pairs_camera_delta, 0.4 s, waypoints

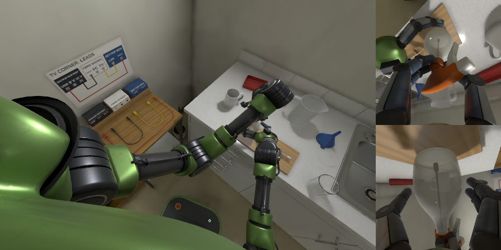R 329 5 802, -18 -47 86, -98 17 -12, 108, tips 0 -63 145, 12 62 146, -12 62 147. L 322 -50 728, 21 49 85, -14 -84 52, 17, tips 0 17 144, 12 -15 145, -12 -20 146. Base. Camera 773, 0 -52 -85

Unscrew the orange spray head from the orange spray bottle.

R: position x=+3 y=-2 z=-1 rotation rx=-0.3 ry=-13.3 rz=-23.2 grip=+1 thumb thumb_x=+0 thumb_y=+0 thumb_z=+0 index index_x=+0 index_y=+0 index_z=+0 middle middle_x=+0 middle_y=+0 middle_z=+0 | L: position x=+2 y=-2 z=+1 rotation rx=+0.3 ry=+17.3 rz=+27.8 grip=-14 thumb thumb_x=+0 thumb_y=-34 thumb_z=-20 index index_x=+0 index_y=+26 index_z=-14 middle middle_x=+0 middle_y=+36 middle_z=-20 | base forward=+0 left=+0 turn_left=+0.0
